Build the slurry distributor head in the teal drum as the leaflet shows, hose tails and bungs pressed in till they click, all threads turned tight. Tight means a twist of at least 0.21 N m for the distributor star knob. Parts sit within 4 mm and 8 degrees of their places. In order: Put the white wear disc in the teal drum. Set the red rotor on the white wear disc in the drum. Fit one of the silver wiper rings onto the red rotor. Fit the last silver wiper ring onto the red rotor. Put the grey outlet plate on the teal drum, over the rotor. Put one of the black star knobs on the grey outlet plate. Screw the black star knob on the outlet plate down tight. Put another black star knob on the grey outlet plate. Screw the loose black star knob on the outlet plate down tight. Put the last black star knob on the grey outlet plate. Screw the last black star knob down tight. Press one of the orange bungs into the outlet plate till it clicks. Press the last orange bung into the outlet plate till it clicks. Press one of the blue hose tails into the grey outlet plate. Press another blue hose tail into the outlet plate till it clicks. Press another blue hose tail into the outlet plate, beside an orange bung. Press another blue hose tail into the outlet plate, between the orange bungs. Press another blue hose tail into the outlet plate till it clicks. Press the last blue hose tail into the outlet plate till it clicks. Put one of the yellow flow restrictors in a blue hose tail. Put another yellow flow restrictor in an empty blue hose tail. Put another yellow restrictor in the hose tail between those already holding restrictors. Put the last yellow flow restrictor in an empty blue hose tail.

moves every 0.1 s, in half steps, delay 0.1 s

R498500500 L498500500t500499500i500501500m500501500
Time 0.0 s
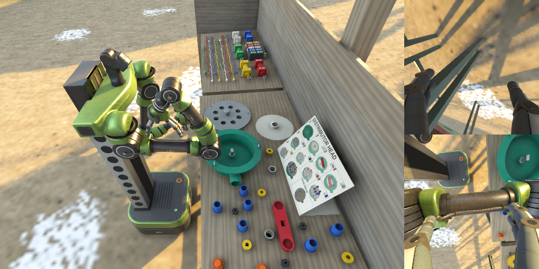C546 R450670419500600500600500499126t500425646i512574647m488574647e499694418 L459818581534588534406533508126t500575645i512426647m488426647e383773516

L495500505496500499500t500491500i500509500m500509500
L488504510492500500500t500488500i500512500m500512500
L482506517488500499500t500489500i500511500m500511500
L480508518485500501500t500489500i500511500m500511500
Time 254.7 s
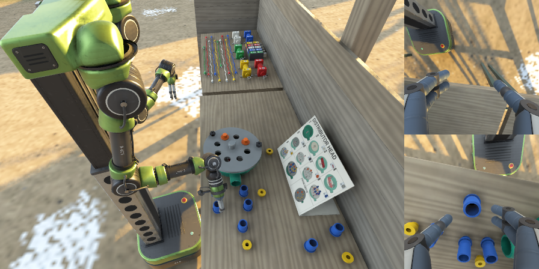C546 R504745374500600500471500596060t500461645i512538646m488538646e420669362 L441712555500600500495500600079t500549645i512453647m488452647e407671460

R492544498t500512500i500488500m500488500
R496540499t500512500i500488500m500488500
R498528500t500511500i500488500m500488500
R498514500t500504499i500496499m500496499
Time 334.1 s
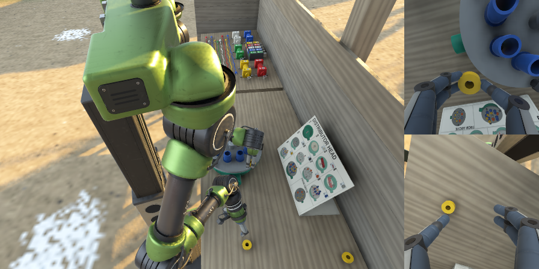C546 R522738345500600501447500585079t500451645i512548646m488548646e466656292 L548722419499600496530504595029t500521644i512476646m488475647e468673443

L438484597502486500500
L457504568t500464480
L475512542
hold
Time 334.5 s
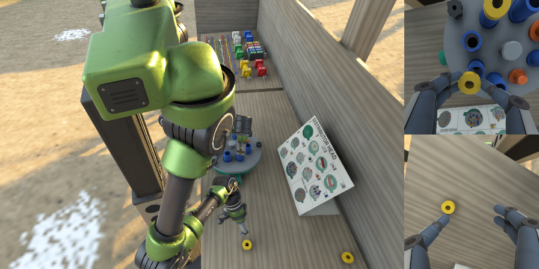C546 R522738345500600501447500585079t500451645i512548646m488548646e466656292 L538720434499600496523504597029t500521644i512476646m488475647e454672448

L494506509
hold
hold
hold
hold
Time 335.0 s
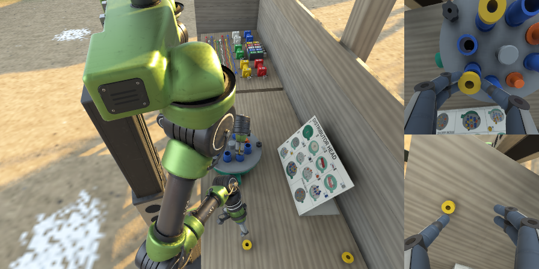C546 R522738345500600501447500585079t500451645i512548646m488548646e466656292 L537721435499600496523504597029t500521644i512476646m488475647e453672448

L502502502
L503506505498500500500
L505510507
L503512505
L501514504
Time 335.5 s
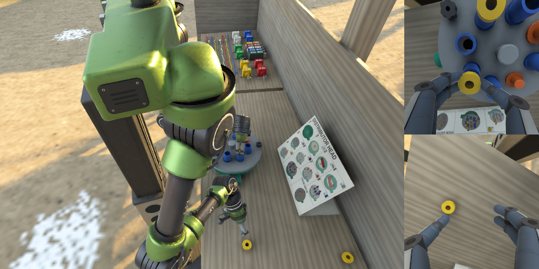C546 R522738345500600501447500585079t500451645i512548646m488548646e466656292 L538722436499600496523504597029t500521644i512476646m488475647e453672448

L500514502
L500514500
L498516500
L498516500
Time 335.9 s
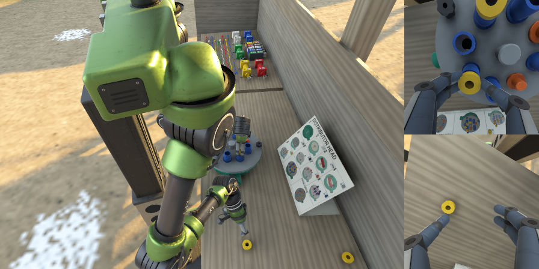C546 R522738345500600501447500585079t500451645i512548646m488548646e466656292 L538724436499600496523504597029t500521644i512476646m488475647e453672448

L498514500
L500510500
hold
Lt500465481i500533485m500534484
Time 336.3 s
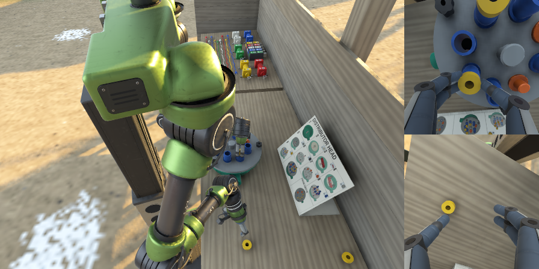C546 R522738345500600501447500585079t500451645i512548646m488548646e466656292 L538726436499600496523504597029t500521644i512476646m488475647e452672448

hold
hold
R512506490 L500504502t500479492i500519494m500520493
R527512479 Lt500498500i500502500m500502500
R545520461498500500500 Lt500501500i500499500m500499500
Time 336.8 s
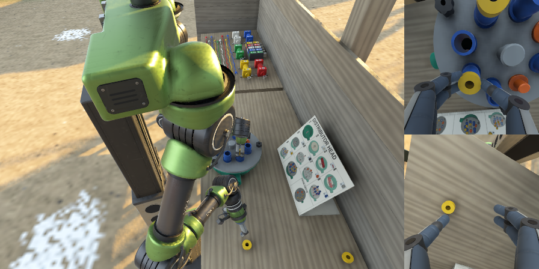C546 R523738344500600501447500585079t500451645i512548646m488548646e463656295 L538726436499600496523504597029t500522644i512476646m488475647e452672448

R560524450 Lt500502500i500498500m500498500
R560534448498502500500 L500502502t500503500i500497500m500497500
R553546452 L500498502t500507500i500493500m500494500
R536550467 L499480504t500510501i500492500m500493500
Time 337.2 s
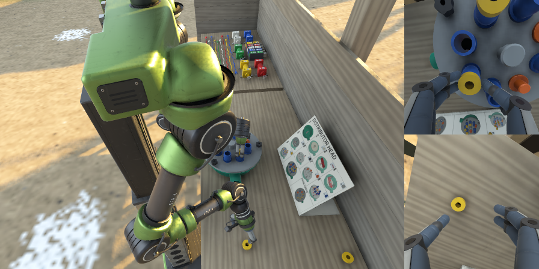C546 R531742338500600501447499585079t500451645i512548646m488548646e454658309 L538726436499600496523504597035t500525644i512473646m488472647e452672448

R521546480 L496460509t500508501i500495500m500496500
R508532491 L487450542i500498500
R503518497 L471454586502498500500
L458468626
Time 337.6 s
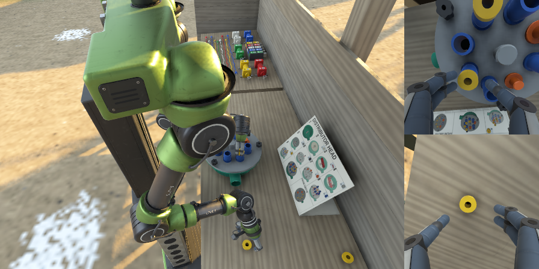C546 R535749334499600500447500585079t500451645i512548646m488548646e453660319 L538722438499600495523505597050t500534645i512467646m488467647e451672448

L451482651504500499500
L448492663506500499500
L448498667
R498500500 L448502667506500499500
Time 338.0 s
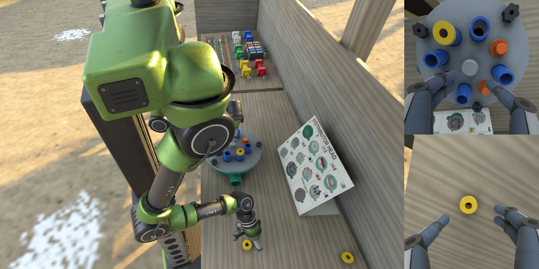C546 R535750334500600500447500585079t500451645i512548646m488548646e453660319 L531718460499600496523504597050t500534646i512467646m488467647e442670442

L448506667506500499500
L447510669
L447512671
L447514671
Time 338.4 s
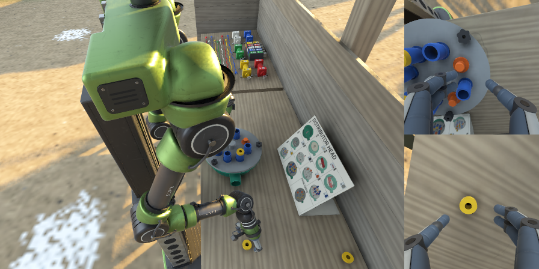C546 R535750334500600500447500585079t500451645i512548646m488548646e453660319 L523718487500600498523502597050t500534646i512467646m488467647e443669430

L447516669
L452524655
L456534636
L469542596
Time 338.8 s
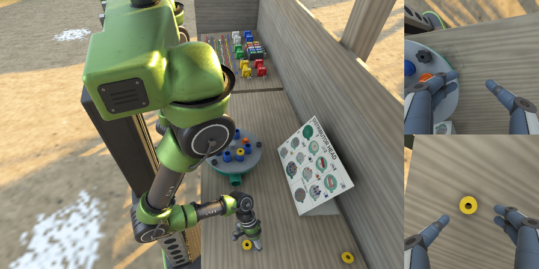C546 R535750334500600500447500585079t500451645i512548646m488548646e453660319 L514722516500600498523502597050t500534646i512467646m488467647e459672432

L482548555
L493538525
hold
hold
